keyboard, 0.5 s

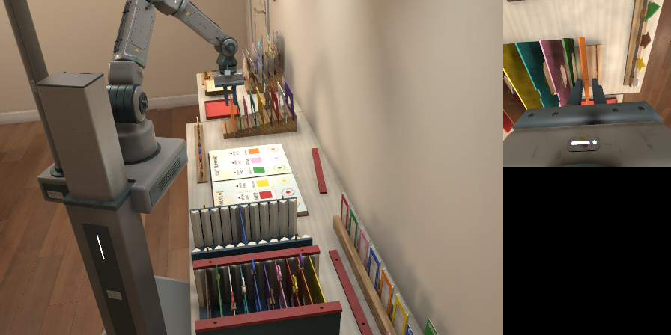R -119 719 1682, 1 100 0, -99 0 -13, 18. Base. Camera 847, -3 52 85, 100 5 0

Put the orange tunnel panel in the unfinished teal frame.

> f8 s1 x18
